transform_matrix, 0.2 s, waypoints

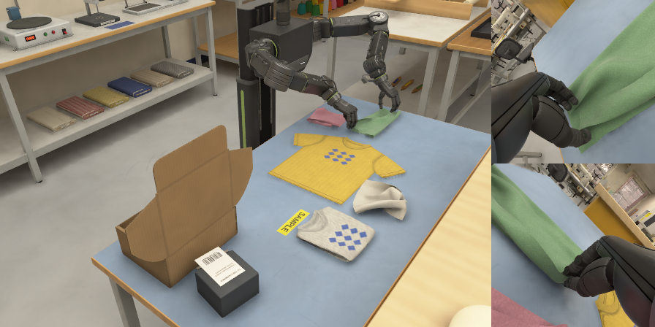R 484 -105 22, 24 1 -97, 97 7 24, 0, tips 11 37 103, 21 39 104, 3 43 106, -11 38 102, -23 40 92. L 532 125 21, 0 0 -100, -100 8 0, 39, tips 13 -14 105, 18 -65 105, 3 -65 105, -11 -65 102, -23 -67 92. Base. Camera 1201 -1581 882, -56 63 -55, 76 65 -4
right matrix: -0.069 0.968 0.243 0.484 0.998 0.068 0.014 -0.105 -0.003 0.244 -0.970 0.022; gripper: 0.000; thumb: 0.011 0.037 0.103; index: 0.021 0.039 0.104; middle: 0.003 0.043 0.106; ring: -0.011 0.038 0.102; little: -0.023 0.040 0.092
left matrix: -0.081 -0.997 0.001 0.532 -0.997 0.081 -0.001 0.125 0.001 -0.001 -1.000 0.021; gripper: 0.039; thumb: 0.013 -0.014 0.105; index: 0.018 -0.065 0.105; middle: 0.003 -0.065 0.105; ring: -0.011 -0.065 0.102; little: -0.023 -0.067 0.092
base: 0.000 0.000 0.000

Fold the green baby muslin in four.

right matrix: -0.069 0.967 0.243 0.484 0.998 0.068 0.015 -0.105 -0.002 0.244 -0.970 0.021; thumb: 0.015 0.053 0.096; index: 0.017 0.031 0.101; middle: 0.004 0.036 0.103; little: -0.023 0.041 0.092
left matrix: -0.081 -0.997 0.002 0.532 -0.997 0.081 -0.001 0.124 0.001 -0.002 -1.000 0.017; thumb: 0.013 -0.013 0.105
